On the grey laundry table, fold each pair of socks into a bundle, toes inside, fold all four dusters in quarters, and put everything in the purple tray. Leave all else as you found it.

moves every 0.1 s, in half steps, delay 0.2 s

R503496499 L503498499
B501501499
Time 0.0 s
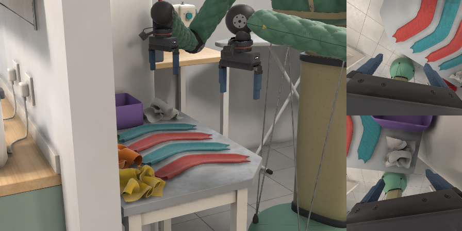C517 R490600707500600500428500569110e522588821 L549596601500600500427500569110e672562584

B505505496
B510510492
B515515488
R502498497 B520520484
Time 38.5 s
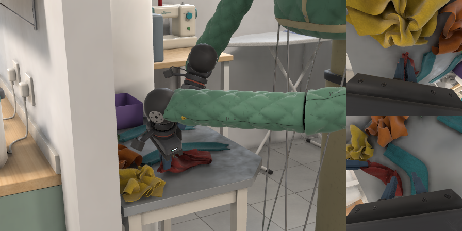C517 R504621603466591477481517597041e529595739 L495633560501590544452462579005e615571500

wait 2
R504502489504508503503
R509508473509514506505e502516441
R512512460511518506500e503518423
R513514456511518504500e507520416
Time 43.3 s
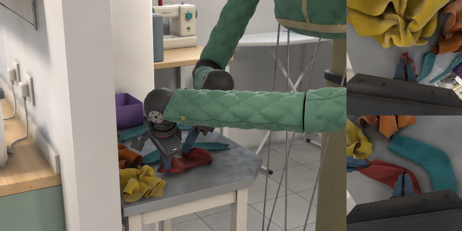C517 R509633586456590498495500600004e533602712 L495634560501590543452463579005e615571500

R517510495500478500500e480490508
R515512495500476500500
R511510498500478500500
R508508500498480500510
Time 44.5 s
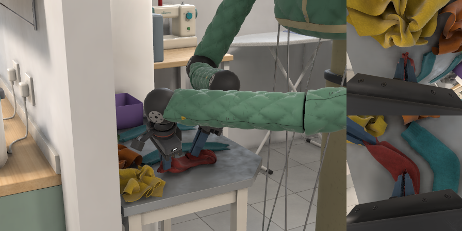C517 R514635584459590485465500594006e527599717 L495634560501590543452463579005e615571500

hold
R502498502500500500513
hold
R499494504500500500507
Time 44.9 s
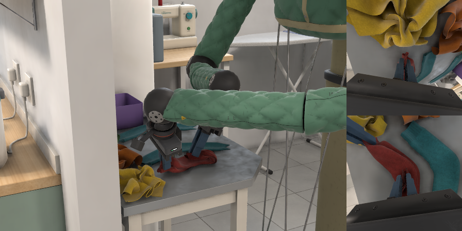C517 R514635584459590485465500594023e527599717 L495634560501590543452463579005e615571500

R498480508501500496500
R500464512502500492507
R498454518502500490500
R494452527504500493508e480488506
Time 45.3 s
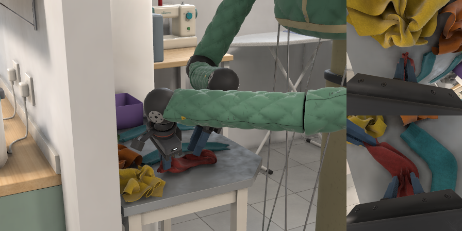C517 R514632584460591485465500594040e527599717 L495634560501590543452463579005e615571500

R491460543504502493500e481486523
R488474557504504493507e488488538
R485484574504506493500e492486558
R482486590502504492508e493480576
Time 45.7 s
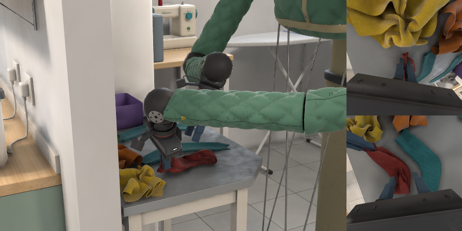C517 R513624591466593488466500594055e524596721 L495634560501590543452463579005e615571500

R479488596502504492500e495476583
R479490594504506493507e496476579
R482490580504506493500
R488494561504504493500
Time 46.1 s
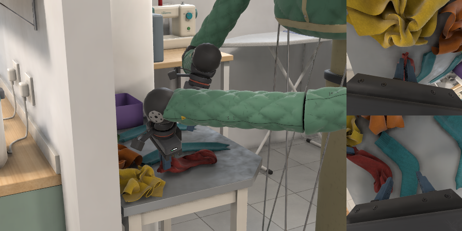C517 R508621610471595490469500595070e523593737 L495633560501590543452463579005e615571500

R496496532
hold
R502498500
hold
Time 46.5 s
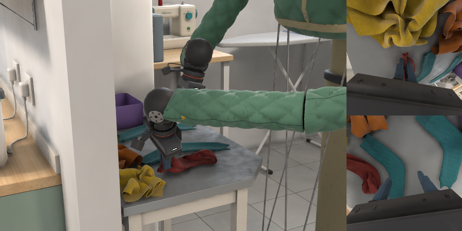C517 R506621620475596493471500596070e524589748 L495633560501590543452463579005e615571500

L504494503
L507484507491496504500
L512472511480490510500
L515462515473488513500e507486485
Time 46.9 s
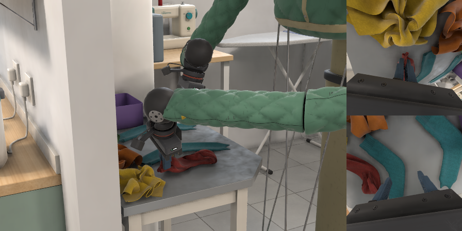C517 R506621620475596493472500596070e524589748 L495633560501590543451463579005e615571500

L519458518473488511500
L522460521475490511500
L524468523475490511500
L529476526472492515500
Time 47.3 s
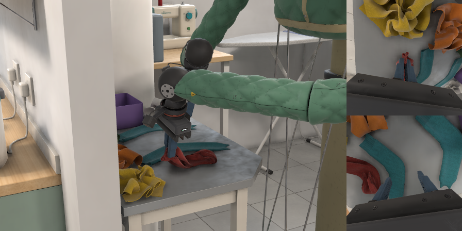C517 R506621620475596493472500596070e524589748 L498625563490596525447474581005e618569497

L535482530470496516500
L540486535472500519500
L543486539472500519500
L545490540470498516500
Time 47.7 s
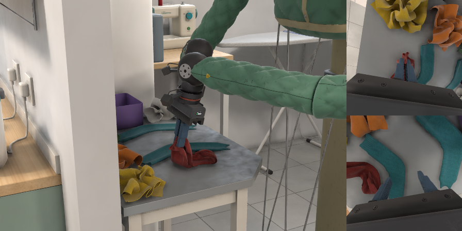C517 R506621620475596493472500596070e524589748 L505621569478598504446484583005e621569496

L543494539470498518500e501518516
L538502534473500521500e507516514
L536508532477502522500
L536516532481502523500
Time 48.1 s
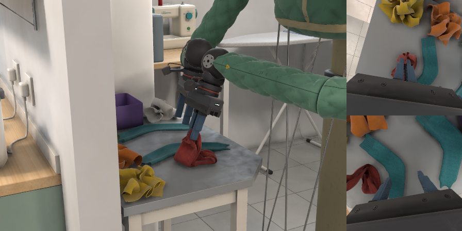C517 R506621620475596493472500596070e524589748 L514620577465592484447494584005e624572499

L533520529481502525500
L531524527479504524500
L528526524479504524500
L524528521483504521500e517516516
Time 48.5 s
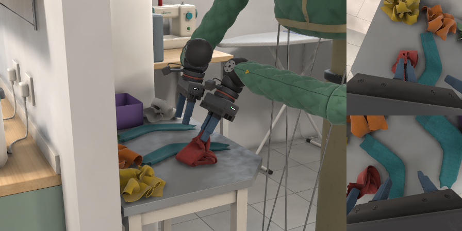C517 R506621620475596493472500596070e524589748 L521624583449581471448498586005e630577503

L521528519488504518500e514510511
L518526514491504516500e514508509
L514524511491504516500e513508507
L507512506e505504503
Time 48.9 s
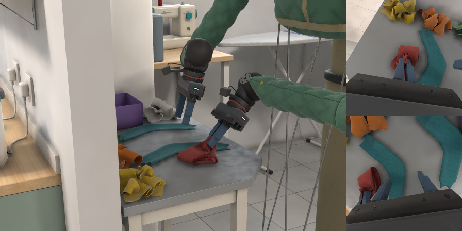C517 R506621620475596493472500596070e524589748 L526630587437569465451500587005e634581506

Le500502500
L502498502500502500500
hold
hold
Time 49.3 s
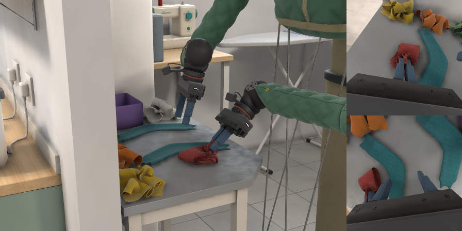C517 R506621620475596493472500596070e524589748 L527633588433564463452500588005e637582507

hold
R505498515500502498500 L502498500500500500510
R508496530500506498496 L502500500500500500519
R510496543500506500500
R513496547500506500494 L502500502498500500521
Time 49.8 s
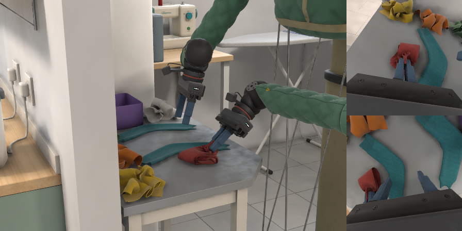C517 R506621621475596493472500596070e524589749 L527633588432564464453500588005e637582507

R514494554500506500500 L511498504500500498500
R513494556500506498500e508478551 L521494508503500496500
R513494556500506498500e506474552 L526490511503500496500
R511496555500506500496e510478551 L526488511501500494516
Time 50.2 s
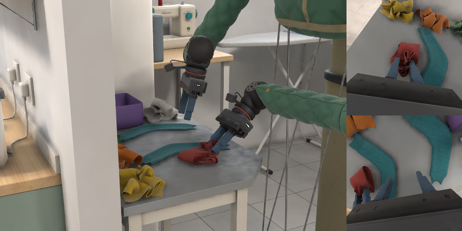C517 R508620631475597494477500597064e527587758 L528633589433565464453500588026e637582507

R511498555500506500500e512478551 L521482508505500487500
R508498553 L513474505510502480514
R504496550500506498500 L507466504513502476500
R503498547500506498496 L507466504513502476514
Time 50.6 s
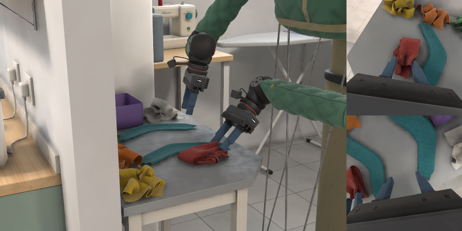C517 R511619643476597495481500598060e529581770 L533631591437569466453501588042e639582507

R502498549500506498500 L505468503513504474500e473484484
R502498551500506498500 L504474501513504474508e471482484
R502498551500506498500 L496486497511504474500
R500498551500506500495 L487494493511506474509
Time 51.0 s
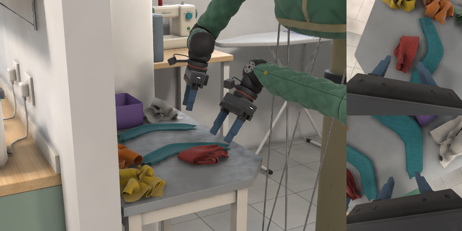C517 R511619654477597496485500599056e532575781 L534624592450583474455500589070e635579504

R500498549500506500500 L476498489511506474500
R499496545502506498500 L468498487511506476508
R500498541502506498500 L462498486511506476500
R499498536500508498495 L460498484511508474509e448484496
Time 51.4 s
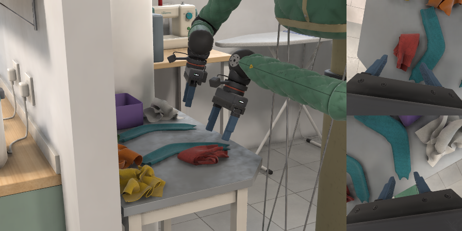C517 R511619665477597497489501599051e534567792 L531623590466593484459501591087e629576502

R500498529500508498500 L468496485511508474500e450484496
R502496521 L478496489511506476500e459488500
R504496511500502500500 L489498494507502485500
hold
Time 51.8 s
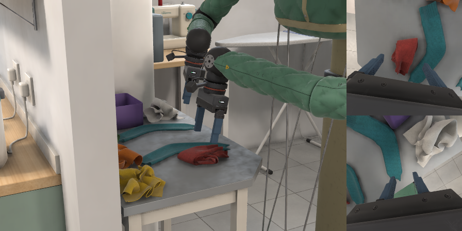C517 R510620673479598499495500600046e535561798 L522623587484598493464501593104e619573501

hold
hold
hold
hold
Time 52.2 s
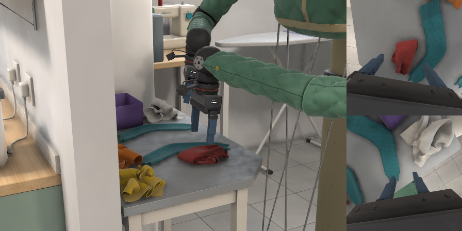C517 R510619674479598499496500600046e536559800 L521623587490599496465500594104e617573501

R500498498 L502498498
hold
R502498498
hold
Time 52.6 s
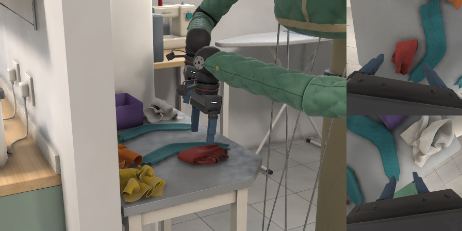C517 R510619674479598499496500600046e536559799 L521623587490599496465500594104e616573501

hold
L504516499503502496495
L504534501504504493491
L506548501502506492500
L504552501502506492490
L504548501504504491500
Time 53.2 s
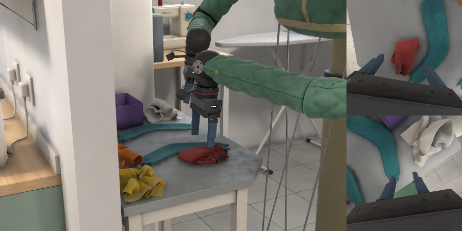C517 R510620674479598499496500600046e536560799 L521626587493600497466500594100e617574502

L504540501504504493500
L504530499
L504520501
L504508501500500500500
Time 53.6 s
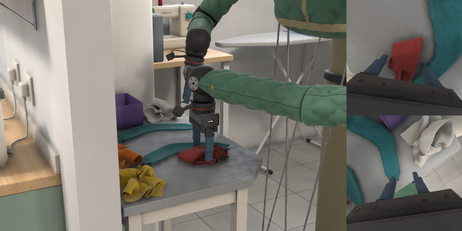C517 R510620674479598499496500600046e536560799 L521637587499600500470500595090e617576505

L502500498500500500497
hold
L502498500500500500487
L502498500
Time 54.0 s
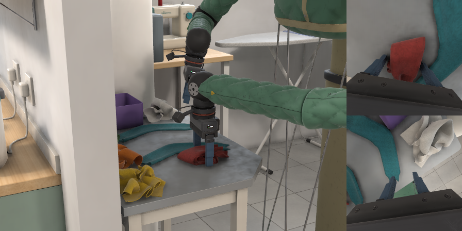C517 R510619674479598499496500600046e536560799 L522640587500600500470500595089e617577505

hold
L502498498500500500487
hold
L502496500500500500490
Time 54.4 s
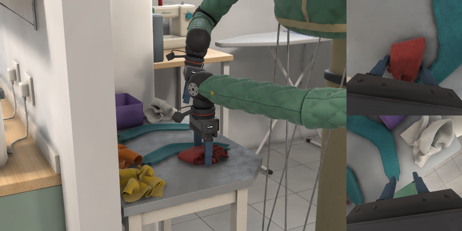C517 R510620674479598499496500600046e536560799 L522640587500600500470500595076e617577505

L502496500500500500490
L502498498500500500496
hold
L502498500502500500490
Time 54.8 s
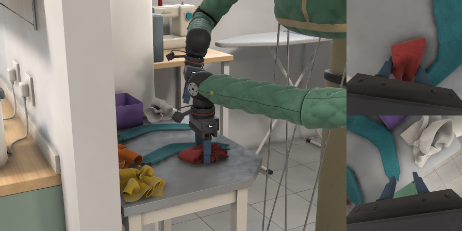C517 R510619674479598499496500600046e536560799 L522640587500600499470501595053e617577505

hold
L502498498500500500497
hold
hold
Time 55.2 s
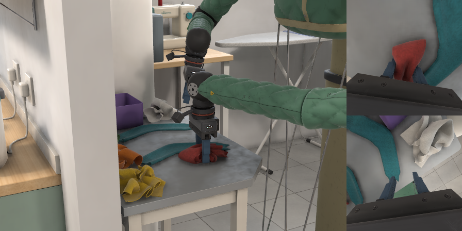C517 R510620674479598499496500600046e536560799 L521640587500600500470500595039e617577505

L502498500500500502490
hold
L504498499500500500497
hold
